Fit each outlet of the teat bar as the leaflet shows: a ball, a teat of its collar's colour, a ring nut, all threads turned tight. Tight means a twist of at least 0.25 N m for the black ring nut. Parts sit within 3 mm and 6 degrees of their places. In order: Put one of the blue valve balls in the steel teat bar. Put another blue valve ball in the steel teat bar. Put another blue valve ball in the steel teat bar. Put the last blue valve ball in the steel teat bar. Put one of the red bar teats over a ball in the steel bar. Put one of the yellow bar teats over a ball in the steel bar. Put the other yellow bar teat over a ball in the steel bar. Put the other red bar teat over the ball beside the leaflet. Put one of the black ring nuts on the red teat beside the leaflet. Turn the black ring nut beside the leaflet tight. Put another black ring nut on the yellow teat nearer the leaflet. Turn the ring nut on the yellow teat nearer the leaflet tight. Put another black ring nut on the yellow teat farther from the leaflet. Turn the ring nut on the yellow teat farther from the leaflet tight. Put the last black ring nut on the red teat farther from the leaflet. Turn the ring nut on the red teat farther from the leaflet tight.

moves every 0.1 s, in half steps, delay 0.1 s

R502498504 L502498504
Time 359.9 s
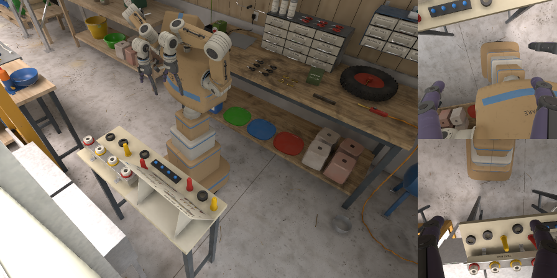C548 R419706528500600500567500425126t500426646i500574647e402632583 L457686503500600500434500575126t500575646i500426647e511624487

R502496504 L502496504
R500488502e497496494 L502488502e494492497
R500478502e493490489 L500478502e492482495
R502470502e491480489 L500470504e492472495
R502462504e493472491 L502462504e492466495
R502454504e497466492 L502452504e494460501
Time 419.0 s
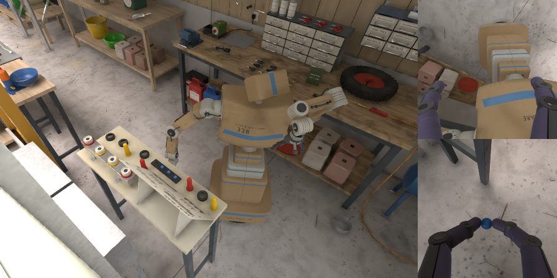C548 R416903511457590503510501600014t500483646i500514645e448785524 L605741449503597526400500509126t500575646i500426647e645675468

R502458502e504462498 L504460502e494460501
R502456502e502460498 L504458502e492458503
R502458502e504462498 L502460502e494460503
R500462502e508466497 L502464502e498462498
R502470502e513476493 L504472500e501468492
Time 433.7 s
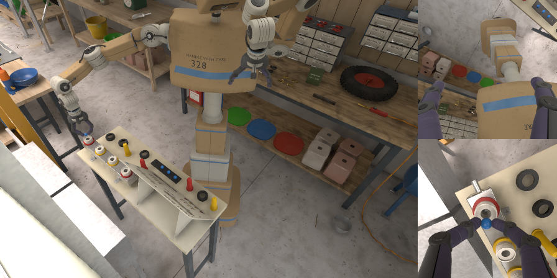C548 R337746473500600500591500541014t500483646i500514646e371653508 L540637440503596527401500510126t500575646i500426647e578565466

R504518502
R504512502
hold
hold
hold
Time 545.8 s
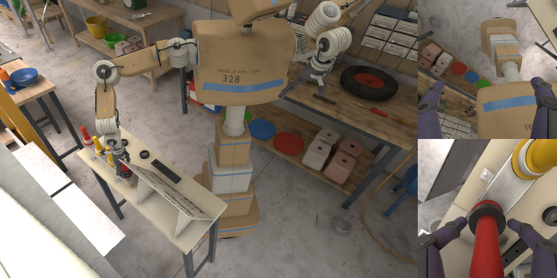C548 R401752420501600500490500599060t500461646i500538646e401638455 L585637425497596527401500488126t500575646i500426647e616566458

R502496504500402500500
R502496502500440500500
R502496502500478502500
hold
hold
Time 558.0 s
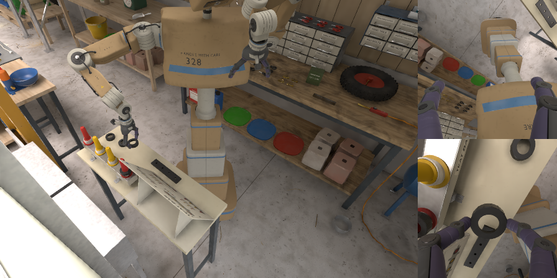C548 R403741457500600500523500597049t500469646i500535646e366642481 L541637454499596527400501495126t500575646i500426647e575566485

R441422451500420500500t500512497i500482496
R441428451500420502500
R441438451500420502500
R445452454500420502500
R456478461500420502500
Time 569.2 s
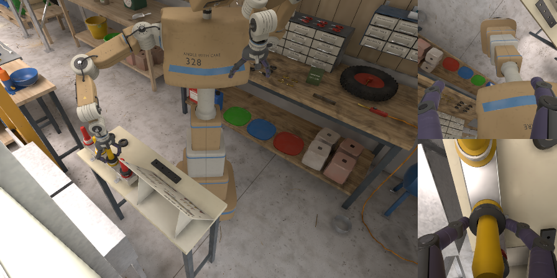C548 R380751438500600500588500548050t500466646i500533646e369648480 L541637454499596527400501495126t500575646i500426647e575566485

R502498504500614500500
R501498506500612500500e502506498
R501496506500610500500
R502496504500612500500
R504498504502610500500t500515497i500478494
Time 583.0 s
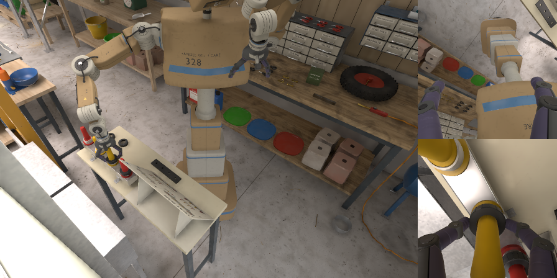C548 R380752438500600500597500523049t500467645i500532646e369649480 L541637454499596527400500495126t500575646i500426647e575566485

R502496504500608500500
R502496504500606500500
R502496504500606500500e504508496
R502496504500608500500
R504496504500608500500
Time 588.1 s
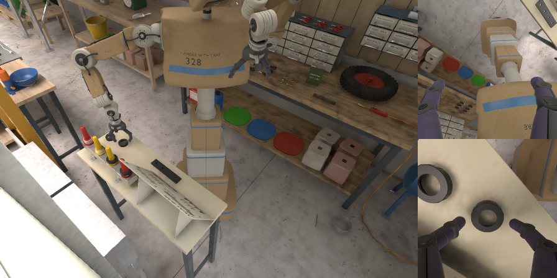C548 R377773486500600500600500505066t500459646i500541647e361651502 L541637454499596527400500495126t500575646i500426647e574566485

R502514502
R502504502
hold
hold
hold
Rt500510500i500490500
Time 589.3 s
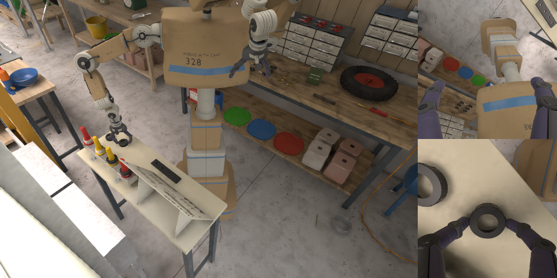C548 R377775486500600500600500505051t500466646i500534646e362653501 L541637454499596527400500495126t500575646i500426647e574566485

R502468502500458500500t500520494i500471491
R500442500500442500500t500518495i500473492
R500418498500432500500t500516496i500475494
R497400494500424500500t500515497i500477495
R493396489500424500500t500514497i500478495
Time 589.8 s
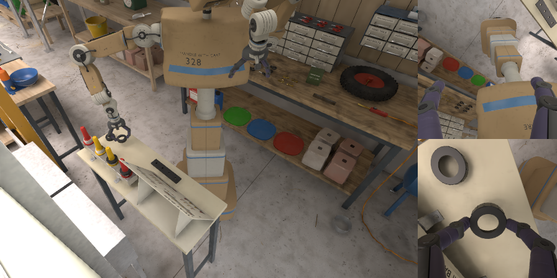C548 R377764486500600500589500545049t500468646i500533646e359643504 L541637454499596527400501495126t500575646i500426647e574566485

R488396481500426500500t500513497i500479495
R483398472500426500500i500480495
R476406461500428500500t500513497
R469414452502428500500
R462420440502426500500
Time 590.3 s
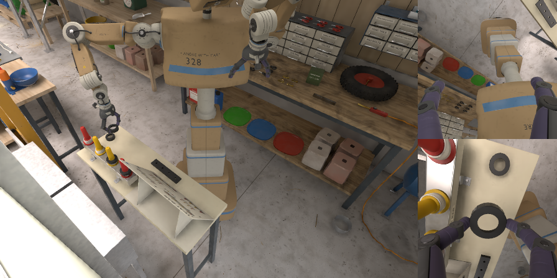C548 R372735478500600499534501594049t500468646i500534646e356625513 L541637454499596527400501495126t500575646i500426647e574566485

R459432431500426500500
R458446429500424500500
R459460433500424500500
R468486444500424500500
R476508461500426500500
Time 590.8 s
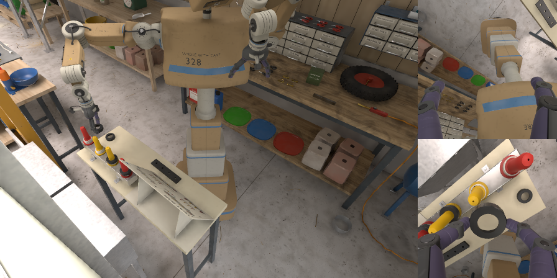C548 R362722461500600500473500596049t500468646i500534646e356627509 L541637454499596527400500495126t500575646i500426647e574566485

R488516481500440502500
R497514494500458502500t500512498i500481496
R502508502500476502500
hold
hold
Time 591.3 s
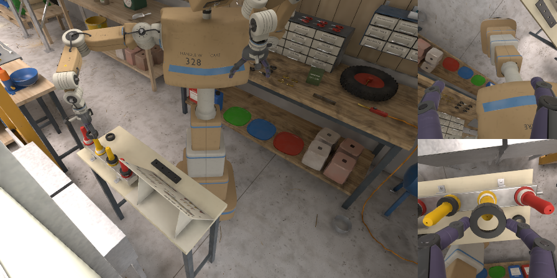C548 R358725455500600501432500573049t500467646i500534646e357632503 L541637454499596527400500495126t500575646i500426647e575566485

R502496502
R502498502
R504508502
R504522502
R504540502
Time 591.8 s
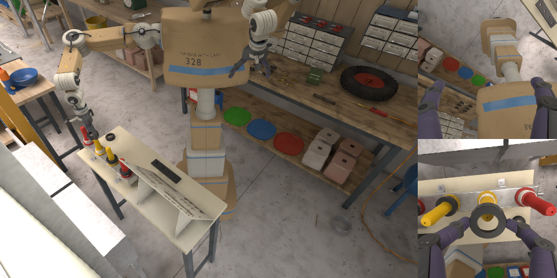C548 R358727455500600501432500573049t500467646i500534646e357632503 L541637454499596527400500495126t500575646i500426647e575566485

R504556502
R504562502t500512497i500482496
R502558502
R502548504498500502500e506520481
R502540504e507518487
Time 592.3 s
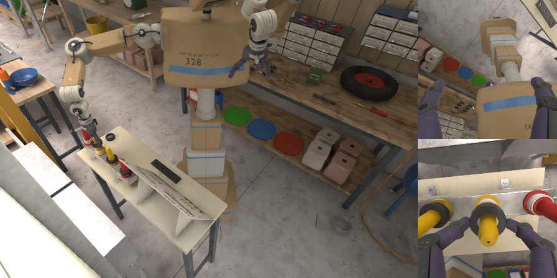C548 R359743455500600501432500573049t500467646i500534646e359639499 L541637454499596527400500495126t500575646i500426647e575566485

R502530502e507518491
R504524504
R504514500
R502506502
R502502502
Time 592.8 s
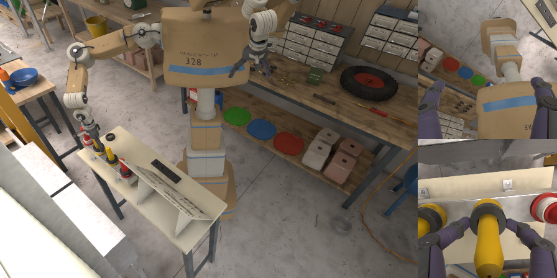C548 R359750455500600500432500573049t500467646i500534646e360643496 L541637454499596527400500495126t500575646i500426647e575566485

hold
hold
hold
R500496502500546500500
R500496502500592500500
R500496502498610500500
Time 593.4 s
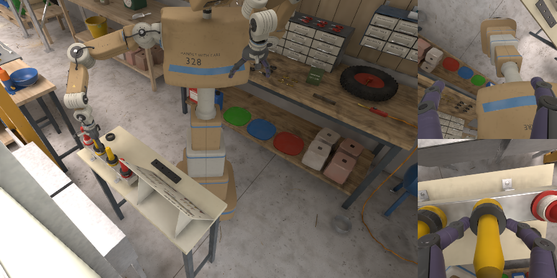C548 R359750455500600500441500581049t500467646i500534646e361644496 L541637454499596527400500495126t500575646i500426647e575566485

R500496502498612500500
R500496504500614500500
R500496504500612500500i500481495
R500496504500614500500
R500496504502612500500
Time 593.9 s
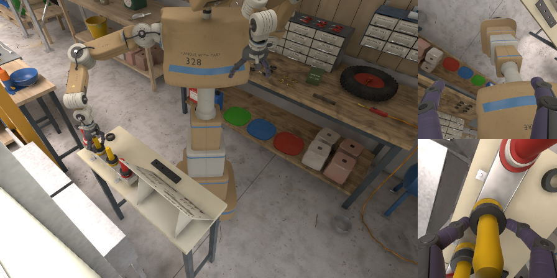C548 R359750455500600499548500588049t500467646i500533646e361645497 L541637454499596527400500495126t500575646i500426647e575566485

R499496506502612500500
R501496506500612502500
R501496506500614502500
R501496506500614500500
R501496506500612500500t500514497i500481496
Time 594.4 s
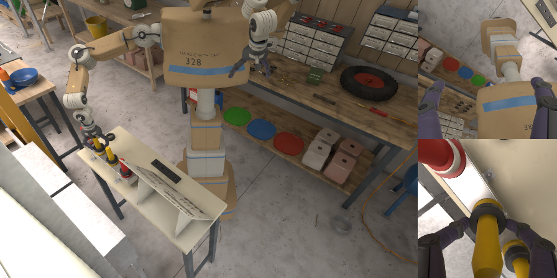C548 R358751455500600500599501514049t500467646i500533646e361646498 L541637454499596527400500495126t500575646i500426647e575566485

R503496506500612500500
R504496504500612498500
R504496504500610498500e502506496
R506496505500612500500
R506496505500614500500
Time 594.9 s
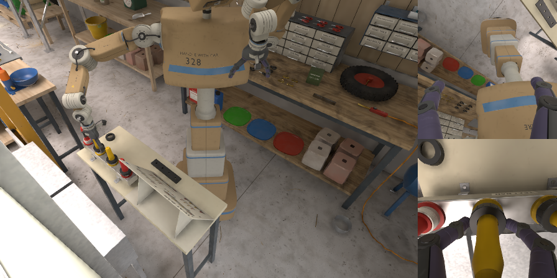C548 R358751455500600500564500423049t500467646i500533646e361647498 L541637454499596527400501495126t500575646i500426647e575566485

R506496505500614500500
R504496502500612498500
R504496502500610498500
R506496503500612500500t500512498i500481496
R504496500500612502500
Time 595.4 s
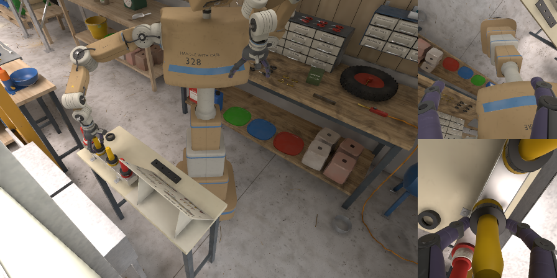C548 R358751456500600500466500406049t500467646i500533646e361649499 L541637454499596527400500495126t500575646i500426647e575566485

R504496500500604500500e502504498
R504496500498566500500
Ri500483496
Rt500512497
Ri500484496
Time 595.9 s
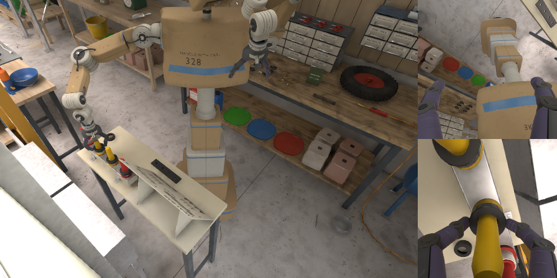C548 R358751456500600500413500451049t500467646i500533646e361649500 L541637454499596527400500495126t500575646i500426647e575566485

Rt500508498i500488497
Rt500503500i500496500
R502496500500498500500t500499500i500501500
R502496500500492500500t500497500i500503500
R502496500500482500500t500495500i500504500
R502496502500446500500
R502496504500410500500
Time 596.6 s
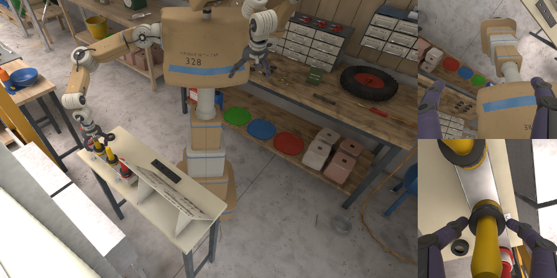C548 R358751455500600500424500436059t500462646i500537647e361649499 L541637454499596527400500495126t500575646i500426647e575566485

R502496504500392500500
R502496502498388500500
R502496502500388500500
R504496502500388500500
R504498502500388500500
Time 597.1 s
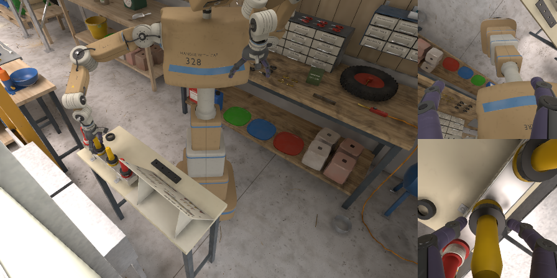C548 R358751455500600500505500400060t500461646i500538647e361648499 L541637454499596527400500495126t500575646i500426647e575566485

R502496502500390500500
R502496504500390500500
R502496502500390500500
R502496504500390500500
R502496502498390500500
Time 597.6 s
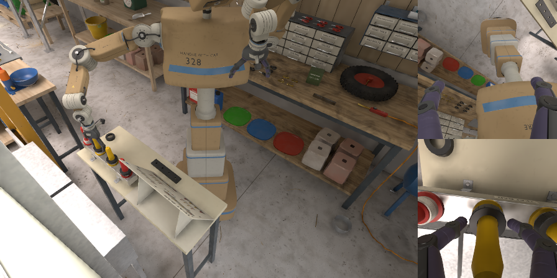C548 R358751455500600501593500462060t500461646i500538647e361647498 L541637454499596527400500495126t500575646i500426647e575566485

R502496502498390500500
R502496502500390500500
R504496502500388502500
R504496502500388500500
R502496504500388500500
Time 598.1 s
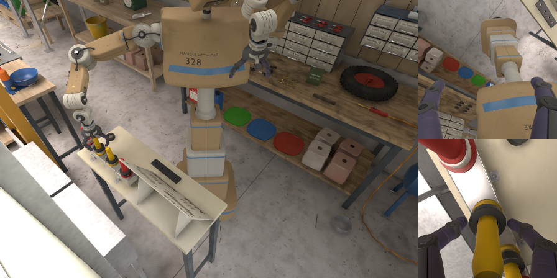C548 R358751455500600500586500551060t500461646i500538647e361646497 L541637454499596527400500495126t500575646i500426647e575566485

R502498502500388500500
R502496502500386500500
R504496502500388500500
R502496502498388500500
R502496502498388500500
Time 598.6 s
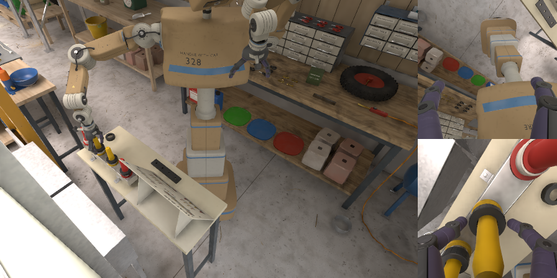C548 R358751455500600500500500600060t500461646i500538647e361645496 L541637454499596527400500495126t500575646i500426647e575566485

R502496502500390500500
R504496502500396500500
R504498502500434500500
hold
hold
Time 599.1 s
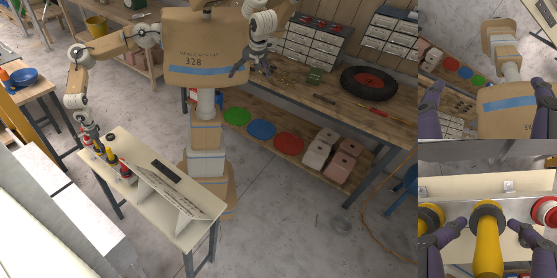C548 R358751455500600500428500570060t500461646i500538647e361644496 L541637454499596527400500495126t500575646i500426647e575566485

R502496504498500500500
hold
hold
R502496502t500505500i500495500
hold
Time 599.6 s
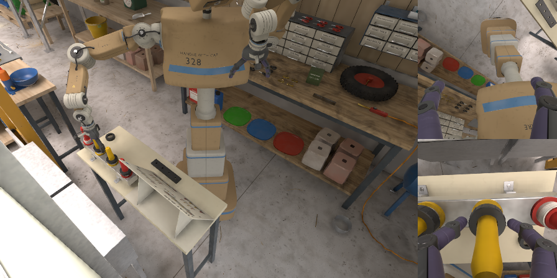C548 R358751455500600500428501569058t500462646i500537647e361644496 L541637454499596527400500495126t500575646i500426647e575566485

R502496502500502500500t500505500i500495500
Rt500504499i500494499
R502496502500506500500t500514497i500481496
R502496502500518500500t500522493i500469490
R502496502500554502500t500522494i500469490
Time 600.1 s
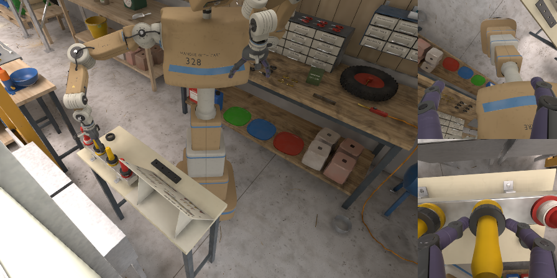C548 R358751455501600500433501574050t500466646i500533646e361644496 L541637454499596527400500495126t500575646i500426647e575566485

R502496502500590502500i500471491
R502496502500608500500t500519495i500473492
R502496502500610500500t500517496i500475494
R502496502500612500500t500516496i500477494
R502496502500612500500i500478494e501500494
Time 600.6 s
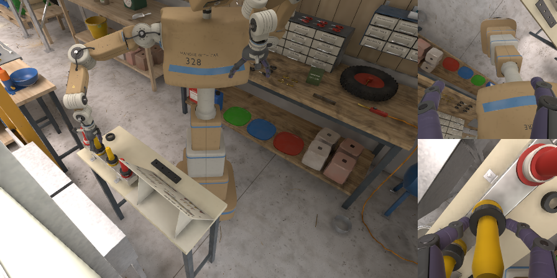C548 R358751455500600500520500598050t500467646i500533646e361645497 L541637454499596527400500495126t500575646i500426647e575566485

R504496502500612500500t500515497i500478495
R504496502500612500500
R502496502500612500500i500479495
R502496502500612500500
R504496502500612500500
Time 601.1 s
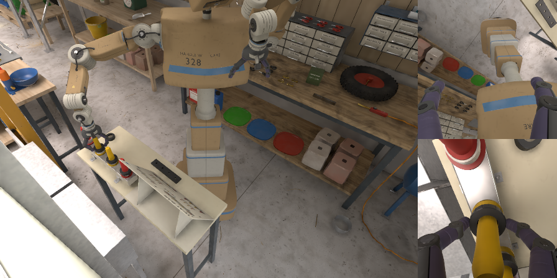C548 R358751455500600500594500534050t500467646i500533646e361646497 L541637454499596527400501495126t500575646i500426647e575566485

R504496502500612500500
R502496502500612500500
R502496502500610500500t500514497i500480495
R502496502500612500500
R502496502500612500500
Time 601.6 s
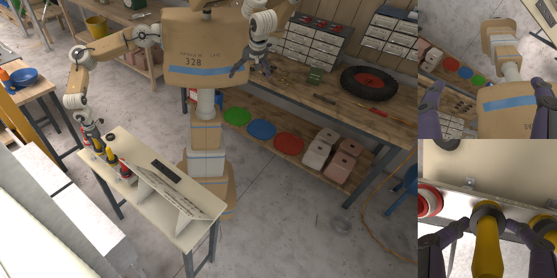C548 R358751455500600500578500437050t500467646i500533646e361647498 L541637454499596527400500495126t500575646i500426647e575566485

R502496502500614500500
R502496502500612500500
R502496502500610500500
R502496502500610500500
R502496502500612500500
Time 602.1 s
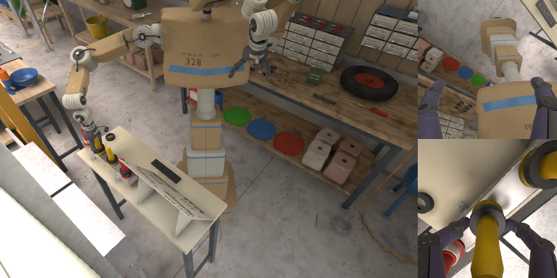C548 R358751455500600500496500400050t500466646i500533646e361649499 L541637454499596527400500495126t500575646i500426647e575566485

R502496502500612502500
R502496502500610502500
R502496502500602500500
R502496502500568500500
hold
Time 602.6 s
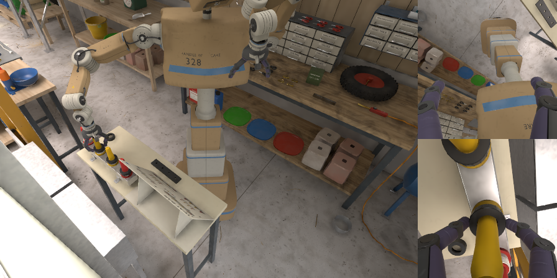C548 R358751455500600500415500447050t500466646i500533646e362651500 L541637454499596527400500495126t500575646i500426647e574566485

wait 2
Rt500507499i500490498
Rt500499500i500499500
R502496504500494500500t500498500i500502500
R502496504500482500500t500496500i500504500
R502496502500446500500i500504500
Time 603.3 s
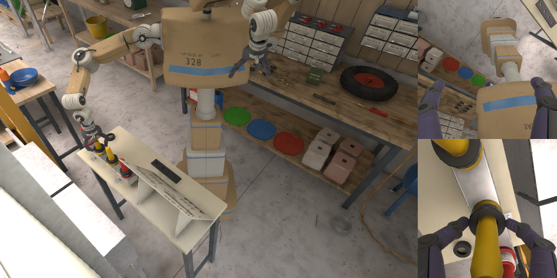C548 R358751455500600500415500448054t500464646i500535647e362651500 L541637454499596527400500495126t500575646i500426647e575566485

R504496502500410500500
R504498502500392500500t500499500
R504496502500388500500
R502496504500390500500
R502496502500388500500
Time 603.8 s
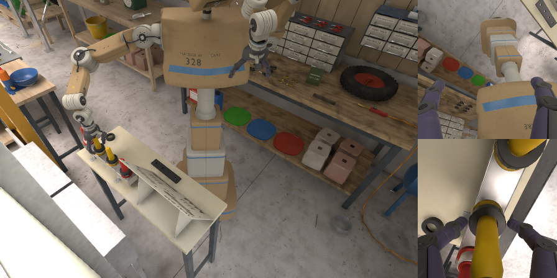C548 R358752455500600501473500404060t500461646i500538647e361650499 L541637454499596527400500495126t500575646i500426647e575566485

R502496502500390500500
R502496502500388500500
R502496504500390500500
R504496502500388500500e501492492
R504496502500390500500
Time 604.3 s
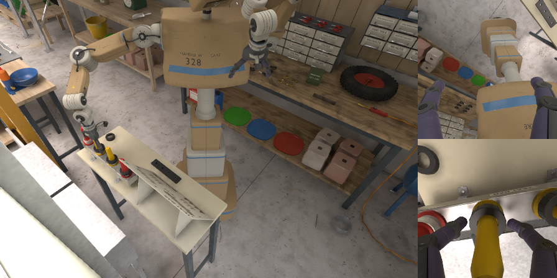C548 R358751455500600500569500428060t500461646i500538647e361648498 L541637454499596527400500495126t500575646i500426647e575566485

R502496502500390500500
R502498504500388500500
R502496502500390500500
R502496502500390500500
R502496502500388500500
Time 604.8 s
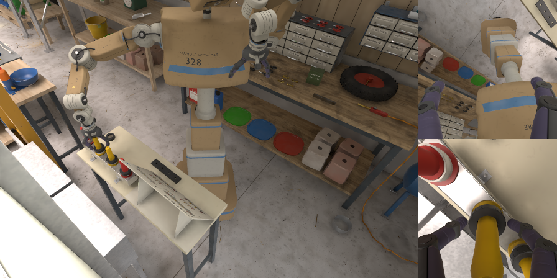C548 R358751455500600500595500531060t500461646i500538647e361646497 L541637454499596527400500495126t500575646i500426647e575566485

R502496502500388500500
R502496502500390500500
R502496504500388500500
R502496502498388500500
R502496502498388500500
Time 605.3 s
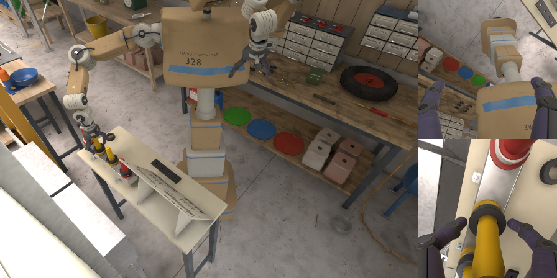C548 R358751455500600500522500598060t500461646i500538647e361645496 L541637454499596527400500495126t500575646i500426647e575566485

R504496502500388500500
R504496502500390500500
R504498502500396500500
R502496502500434500500
R502496502500476500500
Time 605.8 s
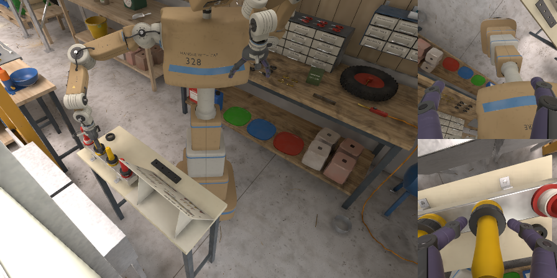C548 R358752455500600500432500573060t500461646i500538647e361645496 L541637454499596527400500495126t500575646i500426647e575566485

R502496502
hold
Rt500505500i500495500
hold
R502496502500502500500t500505500i500495500
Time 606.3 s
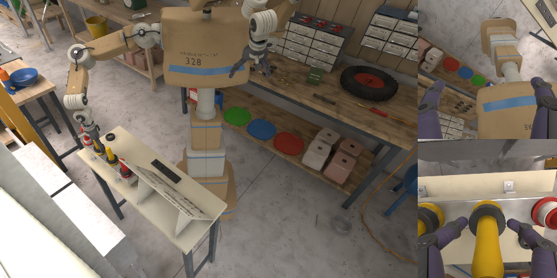C548 R358751455500600500429500570056t500464646i500536647e361644496 L541637454499596527400500495126t500575646i500426647e575566485

hold
R502496502498502500500t500510498i500485497
R502496504498506500500t500518495i500474493
R502496504500518502500t500520494i500471491
R502496502500554502500i500473492
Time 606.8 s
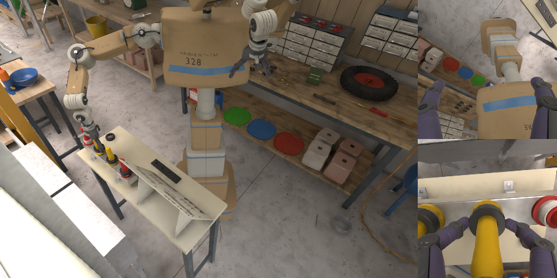C548 R358752455500600500434500575049t500467646i500532646e361644496 L541637454499596527400501495126t500575646i500426647e575566485

R502496502500590500500t500518496i500476494
R502496502500610500500t500516496i500478494
R502496502500612500500t500515497i500479495
R502496502500612500500t500514497i500480495
R502496504500612500500t500513497i500481495
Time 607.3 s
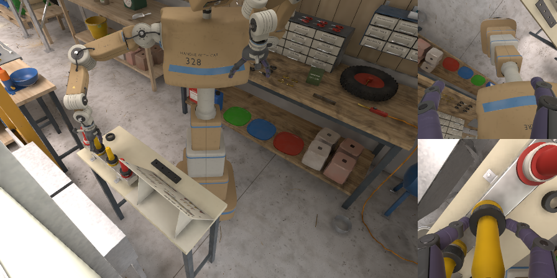C548 R358752455500600500511500599049t500467646i500533646e361646496 L541637454499596527400500495126t500575646i500426647e575566485

R502496502500610500500i500482496e501498494
R502496502500612500500
R502496502500612502500
R504496502500612502500
R504496502500610500500
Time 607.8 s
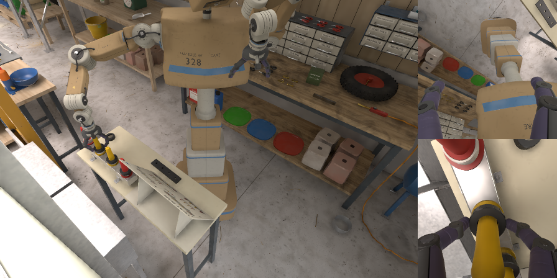C548 R358752455500600500595500533049t500467646i500533647e361646497 L541637454499596527400500495126t500575646i500426647e575566485

R502496502500610500500
R502496502500610500500
R502496502500610500500
R502496502500610500500
R502496502500610502500
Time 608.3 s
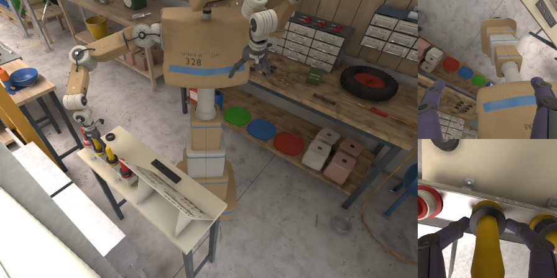C548 R358752455500600501583500444049t500467646i500533647e361647497 L542637454499596527400500495126t500575646i500426647e575566485

R502496502500610502500
R502496502500610500500
R502496502500610500500
R502496502500612500500
R502496502500612500500
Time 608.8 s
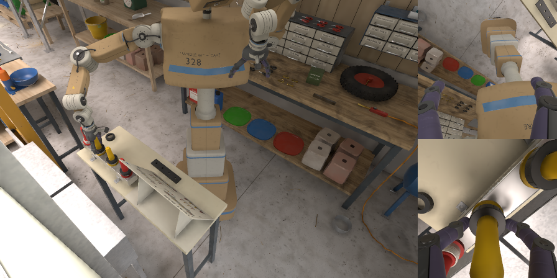C548 R358752455500600500496500400049t500467646i500533647e361649498 L541637454499596527400500495126t500575646i500426647e575566485

R502496502500610502500
R502496502500610502500
R502496502500604500500
R502496502500566500500
hold
